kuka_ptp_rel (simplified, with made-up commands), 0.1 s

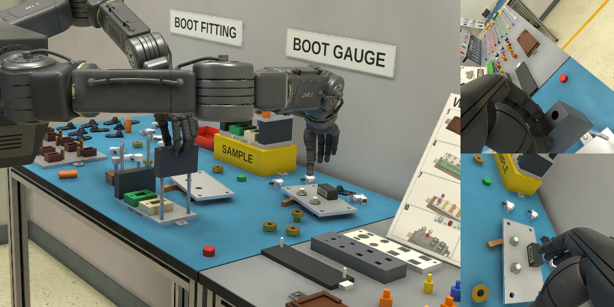R joints 97 49 -103 75 112 -49 -25, 632 -251 124, 0 1 -100, 72 69 1, 81, tips 13 -10 103, 18 89 104, 3 90 105, -11 90 102, -24 88 86. L joints 110 14 -105 112 91 -38 14, 384 -122 156, 9 1 -100, -7 100 0, 16, tips 12 -23 104, 17 -51 106, 3 -52 105, -10 -51 102, -23 -47 92. Torso joints 652. Base. Camera -338 -1383 549, 54 80 -27, 83 -55 4

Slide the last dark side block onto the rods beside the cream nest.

R: PTP_REL {A1 -0.09, A2 -0.02, A3 0.00, A4 -0.05, A5 0.02, A6 0.07, A7 -0.06}
L: PTP_REL {A1 -1.19, A2 -0.49, A3 -1.48, A4 -0.03, A5 -2.80, A6 1.19, A7 1.55}
L: GRIP(0.6)
